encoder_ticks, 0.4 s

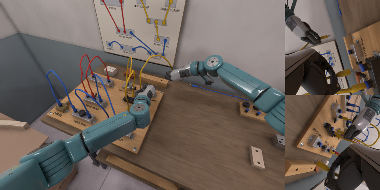R joints 63 39 -58 63 111 -42 -138, 684 -225 160, 87 15 -47, -26 95 -17, 0, tips 18 38 107, 19 52 108, 6 45 62. L joints 51 -1 -73 72 -32 -55 16, 617 -58 128, 83 38 -42, -49 85 -20, 0, tips 18 -38 106, 19 -52 108, 6 -45 63. Torso joints 347. Base. Head -7 46. Camera 135 -10 585, 69 -9 -72, -13 -99 0
2769,2488,1387,2764,3316,1574,478,0,18,38,107,19,52,108,6,45,62,2633,2036,1221,2863,1681,1427,2235,0,18,-38,106,19,-52,108,6,-45,63,347,0,0,2048,1965,2570

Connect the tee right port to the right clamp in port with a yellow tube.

2769,2488,1387,2765,3315,1575,478,0,19,50,100,22,40,100,7,45,62,2631,2033,1220,2853,1675,1433,2241,0,21,-61,89,24,-30,90,6,-45,63,347,0,0,2048,1965,2570
